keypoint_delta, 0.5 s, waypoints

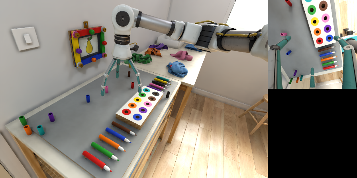R -32 355 544, 0 100 0, 24 0 -97, 175, tips 0 -95 200, 82 47 200, -82 47 200. Base. Camera 529, 5 56 83, 100 -9 0

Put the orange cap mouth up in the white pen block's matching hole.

R417517461499495465469503542t500523500i480489500m520489500 B500500500
